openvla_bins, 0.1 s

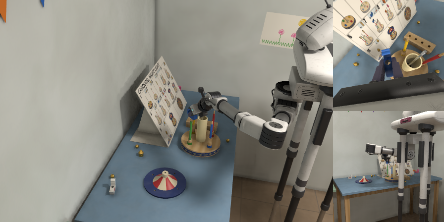R 136 16 1698, -37 33 87, 85 -25 46, 19. Base. Camera 1912, 3 -86 -51

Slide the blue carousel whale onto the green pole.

128 130 129 128 128 128 0 128 128 128
